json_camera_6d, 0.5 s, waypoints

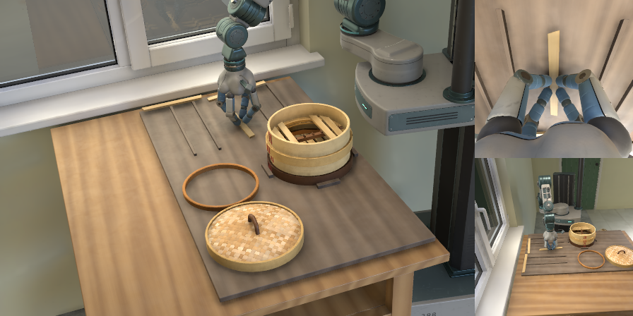R 7 -117 2048, 8 84 54, -91 -15 38, 18, tips 0 -18 156, 18 0 156, 0 18 156, -18 0 156. Base. Camera 1045, -8 -84 -54
{"arm": {"position": [0.007, -0.117, 2.048], "rotation": [-0.401, 0.521, -0.753, -0.912, -0.152, 0.380], "gripper": 0.018, "thumb": [0.000, -0.018, 0.156], "index": [0.018, 0.000, 0.156], "middle": [0.000, 0.018, 0.156], "ring": [-0.018, 0.000, 0.156]}, "base": [0.000, 0.000, 0.000]}

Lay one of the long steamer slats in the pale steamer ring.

{"arm": {"position": [0.022, -0.181, 1.976], "rotation": [-0.404, 0.534, -0.743, -0.909, -0.141, 0.393], "gripper": 0.003, "thumb": [0.000, -0.016, 0.155], "index": [0.014, 0.000, 0.154], "middle": [0.000, 0.013, 0.154], "ring": [-0.012, 0.000, 0.153]}, "base": [0.000, 0.000, 0.000]}
